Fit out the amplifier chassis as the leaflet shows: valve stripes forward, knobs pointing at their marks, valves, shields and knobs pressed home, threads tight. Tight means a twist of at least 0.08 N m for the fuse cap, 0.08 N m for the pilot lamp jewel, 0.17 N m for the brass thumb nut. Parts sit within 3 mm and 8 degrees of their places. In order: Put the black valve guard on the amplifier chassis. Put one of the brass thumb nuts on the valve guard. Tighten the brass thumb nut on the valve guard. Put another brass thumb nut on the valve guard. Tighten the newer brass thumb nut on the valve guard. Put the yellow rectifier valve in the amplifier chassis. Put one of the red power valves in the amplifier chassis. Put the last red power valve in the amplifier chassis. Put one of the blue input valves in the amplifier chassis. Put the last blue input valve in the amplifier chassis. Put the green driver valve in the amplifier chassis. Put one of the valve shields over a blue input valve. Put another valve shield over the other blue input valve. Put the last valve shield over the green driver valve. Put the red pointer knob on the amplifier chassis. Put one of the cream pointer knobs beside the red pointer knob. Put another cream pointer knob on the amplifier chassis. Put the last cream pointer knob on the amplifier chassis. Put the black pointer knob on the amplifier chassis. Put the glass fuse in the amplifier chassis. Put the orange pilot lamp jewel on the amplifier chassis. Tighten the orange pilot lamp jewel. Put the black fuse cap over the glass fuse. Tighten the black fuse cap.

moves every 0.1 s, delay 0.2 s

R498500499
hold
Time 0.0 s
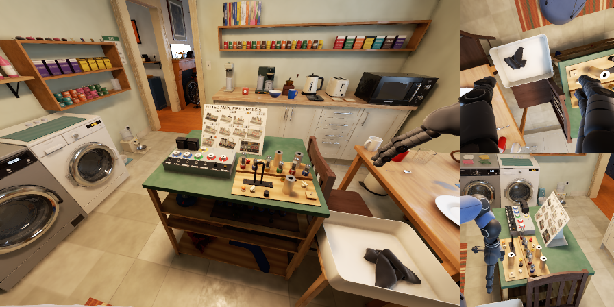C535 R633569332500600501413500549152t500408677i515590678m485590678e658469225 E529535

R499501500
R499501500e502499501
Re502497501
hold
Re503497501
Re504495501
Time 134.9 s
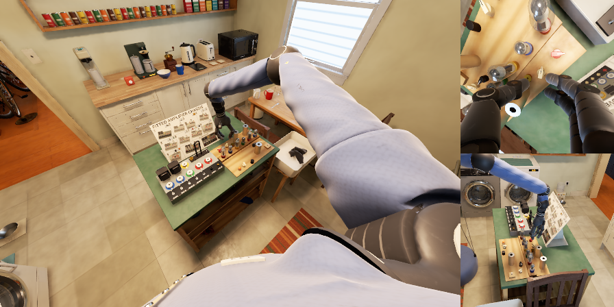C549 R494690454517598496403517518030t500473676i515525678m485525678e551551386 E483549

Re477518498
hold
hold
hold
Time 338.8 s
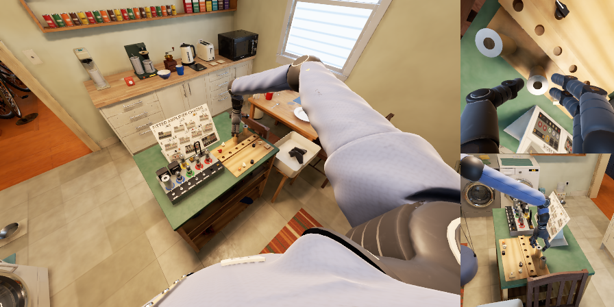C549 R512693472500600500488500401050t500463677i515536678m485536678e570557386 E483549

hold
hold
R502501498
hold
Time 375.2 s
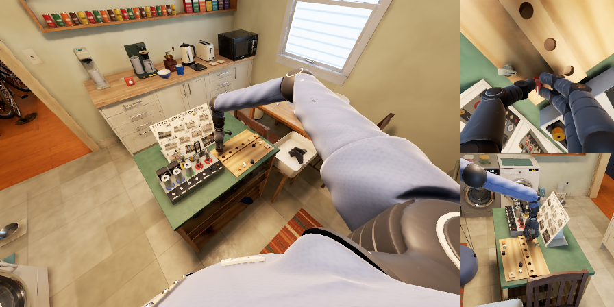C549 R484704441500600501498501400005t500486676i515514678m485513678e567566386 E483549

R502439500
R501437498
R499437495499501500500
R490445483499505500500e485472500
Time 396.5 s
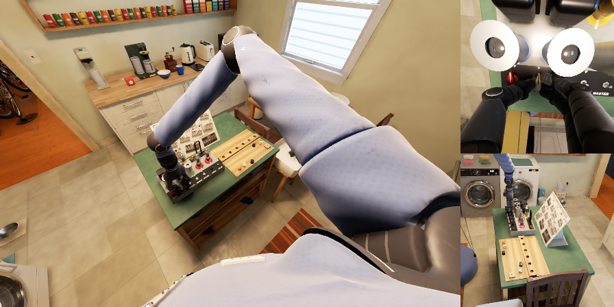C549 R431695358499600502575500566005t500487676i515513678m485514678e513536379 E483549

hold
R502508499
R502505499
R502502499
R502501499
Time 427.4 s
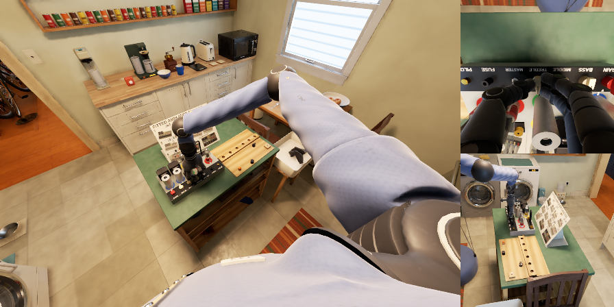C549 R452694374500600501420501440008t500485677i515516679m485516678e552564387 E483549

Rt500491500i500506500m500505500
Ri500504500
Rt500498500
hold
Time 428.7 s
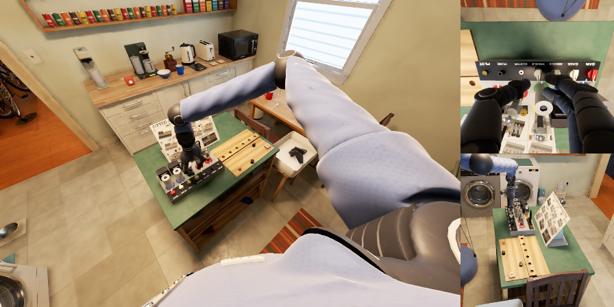C549 R452674374500600502419501441024t500476676i515522678m485522678e556551387 E483549

R548497540499521500500e528479497
R550507542500521500500e529494497
R551511541500521500500
R550512540500521500500
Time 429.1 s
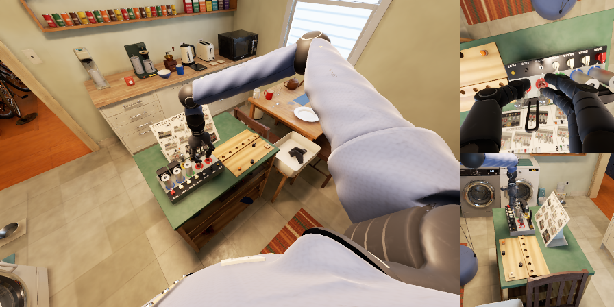C549 R466663387500600501408500460024t500476676i515523678m485522678e571539386 E483549

R550512541500522500500e527512496
R550511540500521500500
R550511541501521500500
R550511541501522500500
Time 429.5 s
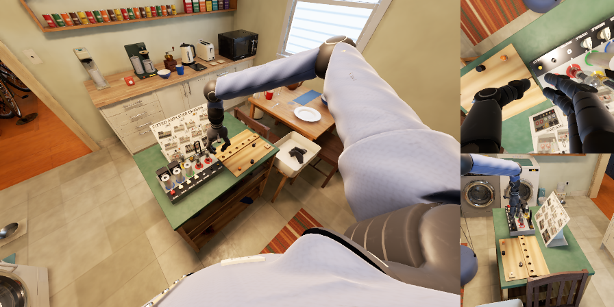C549 R487668405500600500400500491024t500476676i515523678m485522678e589543383 E483549

R550512541501522500500e512511497
R550512540501521500500e508509497
R550512541501521500500e506509498
R551514540500521500500
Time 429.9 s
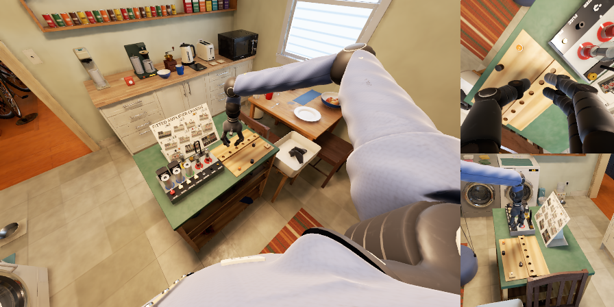C549 R507673422500600500402500522024t500476676i515523678m485522678e603548380 E483549

R550508542501521500500
R549513539501521499500
R548515539501521499500e490516504
R541521533501518500500e486518506
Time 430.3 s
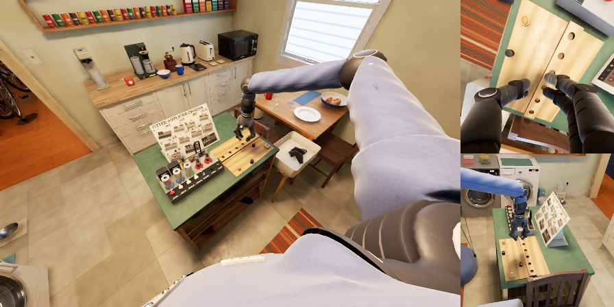C549 R528677440500600500414500550024t500476676i515523678m485522678e612551377 E483549

R532528525501513500500e482520506
R520531515501508500500
R509531506501504500500
R503525501
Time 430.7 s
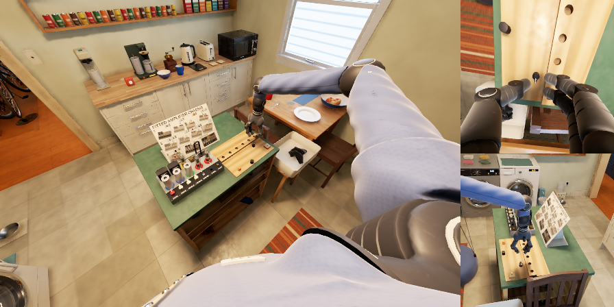C549 R544685454500600500430500571024t500476676i515523678m485522678e613557376 E483549

R501517499
R501509498
hold
hold
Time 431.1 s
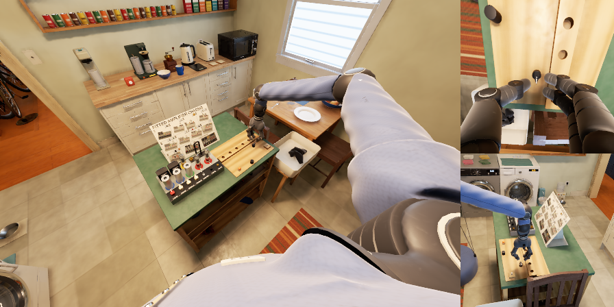C549 R547696456500600500432500574024t500476676i515523678m485522678e611563376 E483549

hold
hold
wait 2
R502505499500499500500
R502510499500498500500
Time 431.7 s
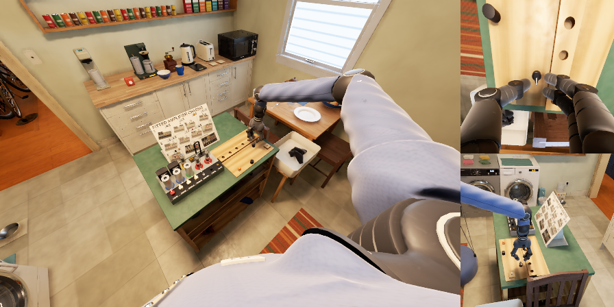C549 R547697456500600500432500574024t500476676i515523678m485522678e611563376 E483549

R502517498500497500500
R502521498501497500500
R502521498e476513508
R501517499e476512508
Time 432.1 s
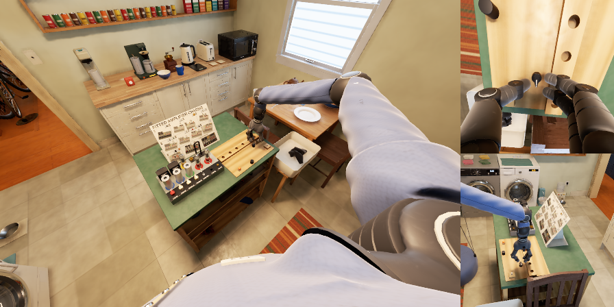C549 R547701456500600500430500571024t500476676i515523678m485522678e610565377 E483549

R501511499
R502508498
hold
hold
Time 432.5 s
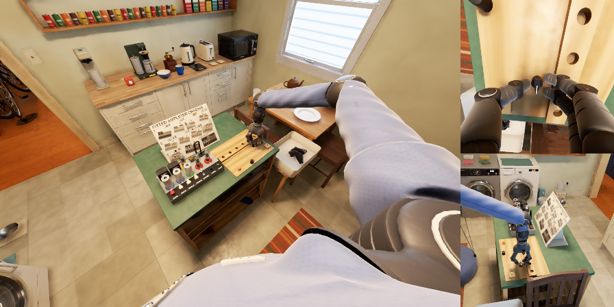C549 R547708456500600501429499571024t500476676i515523678m485522678e608568377 E483549

R501501499
hold
Rt500504500i500495500m500496500
Rm500495500
Rt500505500i500495500m500495500
Rt500504500i500495500m500495500
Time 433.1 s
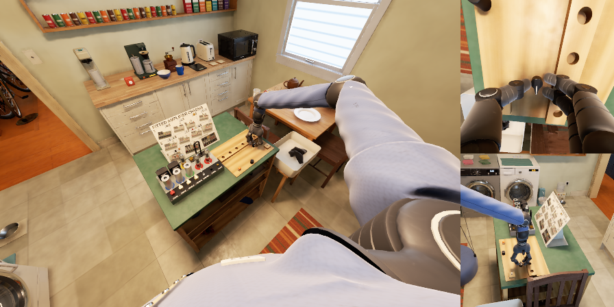C549 R547708456500600501429499571020t500478676i515520678m485520678e608569377 E483549

Rt500504500i500495500m500495500
Rt500504500i500494500m500495500
Rt500499500i500498500m500495500
Rt500504498i500496498m500497498
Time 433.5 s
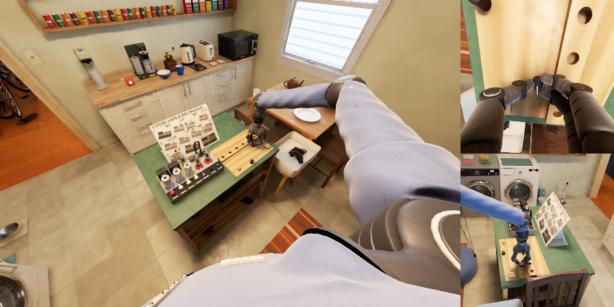C549 R547708456500600501429499571010t500483677i515515678m485514678e608569377 E483549

Rt500514494i500490495m500491495
Rt500522490i500484493m500486493
R501500499t500523489i500483493m500484493
R501494499m500483493
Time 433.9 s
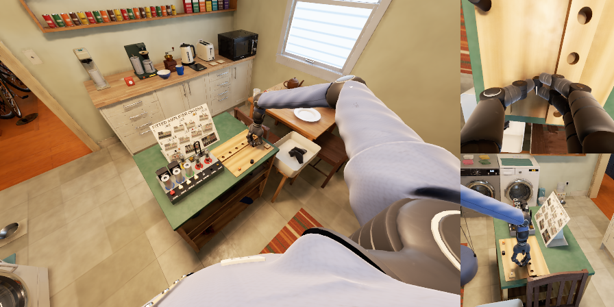C549 R547708456500600501429499571006t500484676i515513678m485512677e608569377 E483549

R501486499
R500473498500499500500i500483492
R496462495500497500500
R486457485499492500500e488477507
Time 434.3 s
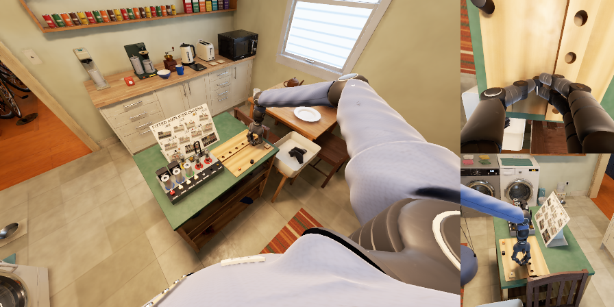C549 R547704456500600501429499571005t500485676i515513678m485512678e609567376 E483549

R474458475499486500500
R462468467499481500500
R457480462499478499500
R453487459499477499500
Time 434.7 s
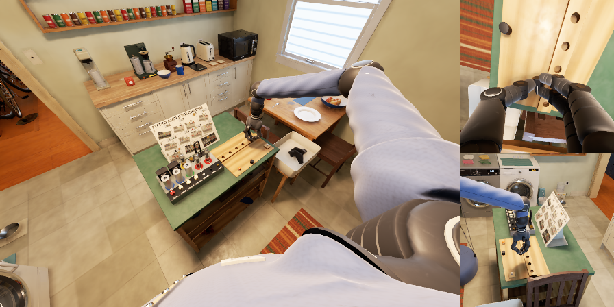C549 R538686449500600502420499560005t500485676i515513678m485512678e613557376 E483549

R453488459499476500500e466489513
R454488458499476500500
R454487458499477500500
R454486458499477501500
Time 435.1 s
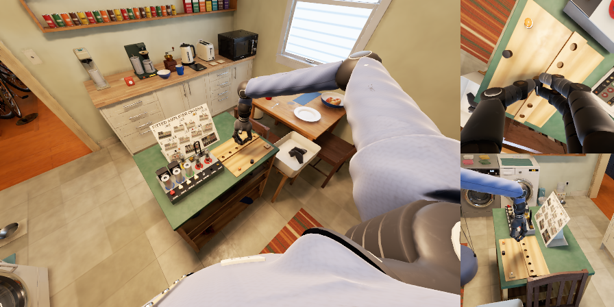C549 R519680432500600501404500529005t500485676i515513678m485512678e609551378 E483549

R454487459499476501500e459492512
R455488459499476500500e453489513
R453487459499477500500e451492512
R453487459499477500500e449492511
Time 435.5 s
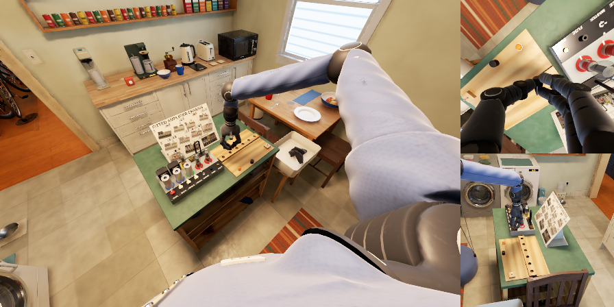C549 R499674415500600502400500495005t500485676i515513678m485512678e599546381 E483549

R455489458499476500500
R454485460500476500500
R455491459499477500500e445496507
R458504462499479500500e445503506
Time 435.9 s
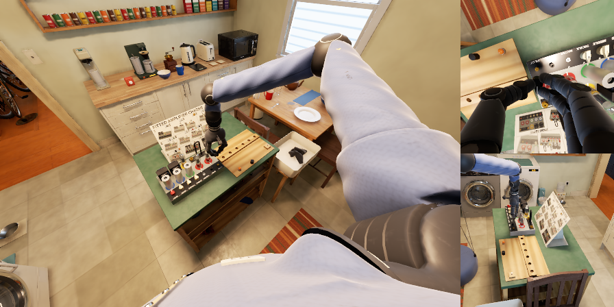C549 R479669398500600501408500462005t500485676i515513678m485512678e584541384 E483549

R465520468500482501500e447514504
R478534479500489501500
R492540490500495501500
R501536498
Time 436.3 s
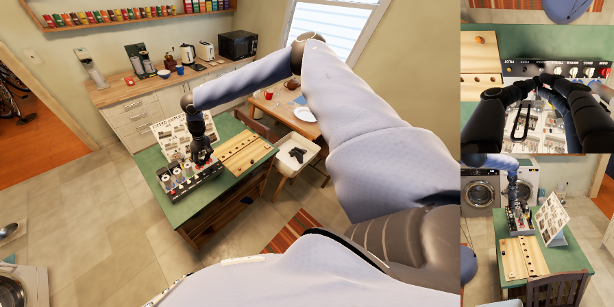C549 R462672384500600501422501437005t500485676i515513678m485512678e566541387 E483549

R502529499
R502520499
R501512499500500500500
R501506499e486505500
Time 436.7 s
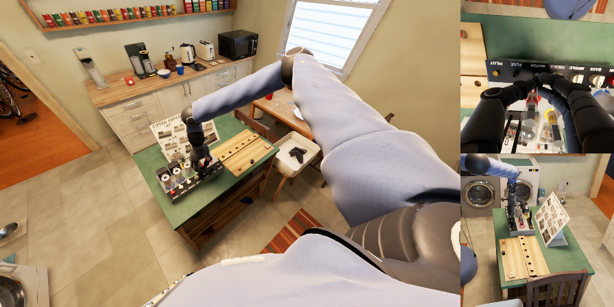C549 R461686382500600501424500436005t500485676i515513678m485512678e561551387 E483549

hold
hold
hold
hold
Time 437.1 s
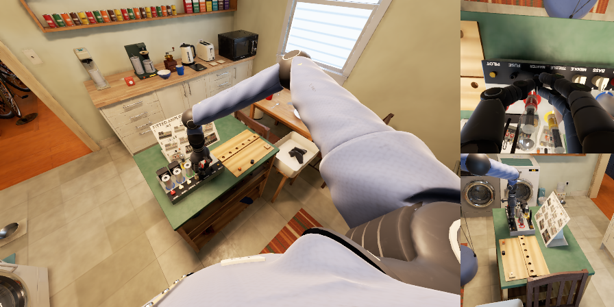C549 R461689383500600501424500436005t500485676i515513678m485512678e560553387 E483549

hold
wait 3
R502501499
R502503499500502501500
R502505499500503501500
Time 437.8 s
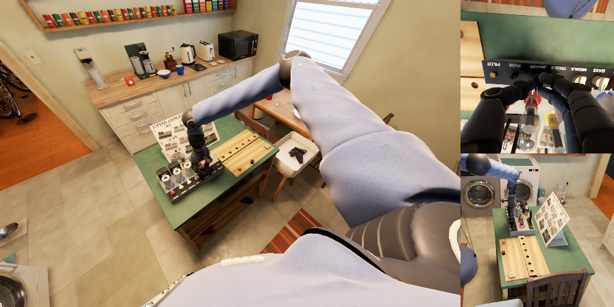C549 R461689383500600501424500436005t500485676i515513678m485512678e560553387 E483549

R502506499501504501500
R501505499501503501500
R501505498
R501505499
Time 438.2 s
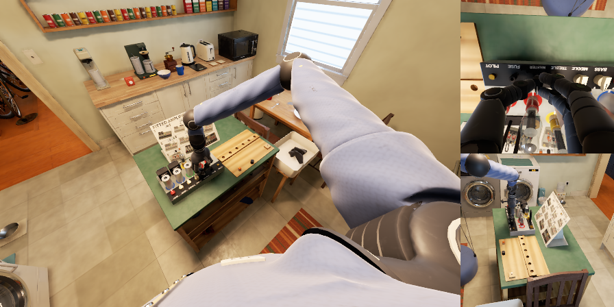C549 R461690383499600501421500438005t500485676i515513678m485512678e561554387 E483549

R502506499
R502505499
R502505499
R501505499
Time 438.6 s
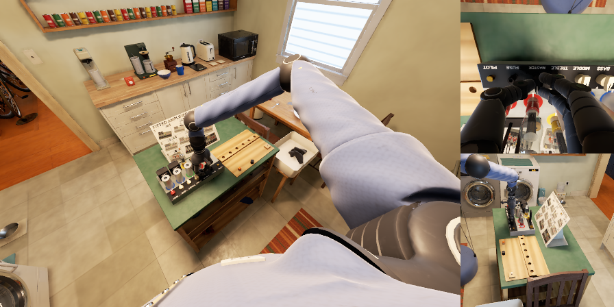C549 R461692383498600501420500439005t500485676i515513678m485512678e561556387 E483549

R501505499
R501504499
hold
hold
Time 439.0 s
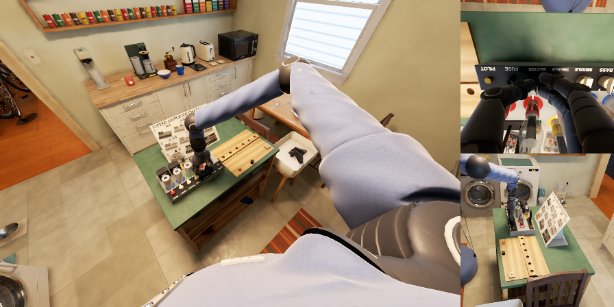C549 R461694382498600501420500439005t500485676i515513678m485512678e561557387 E483549

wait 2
R501504499
R501507499
R502508499
R502510499m500482492
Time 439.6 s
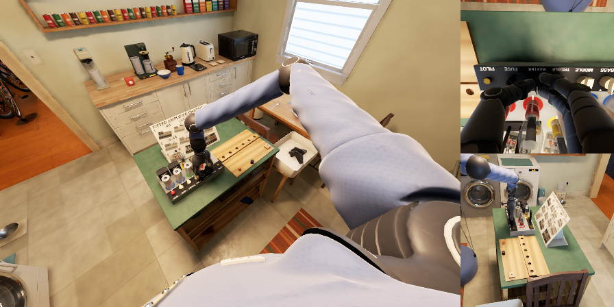C549 R461695382498600501420500439005t500485675i515513678m485512678e561558387 E483549

R502511499
hold
R501511499
R501510499
